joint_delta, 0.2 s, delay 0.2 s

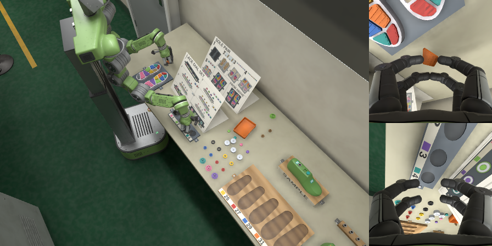R joints 49 -18 64 70 49 -133 -44, 370 -524 68, 14 -15 -98, 72 70 0, 37, tips 18 -26 131, 18 26 131, -18 26 131, -18 -26 130. L joints -30 -25 50 99 118 146 43, 397 29 63, 20 -6 -98, 28 96 0, 24, tips 18 20 132, 18 -20 131, -18 -7 130, -18 6 130. Torso joints 723. Base. Camera 205 -1303 1593, 8 47 -88, 95 -30 -8

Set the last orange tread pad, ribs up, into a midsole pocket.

R499504490505499501500501t500500500i500499500m500500500r500500500 L417344502628578463343485t500496498i500506497m500503498r500498498 T502 B500500500
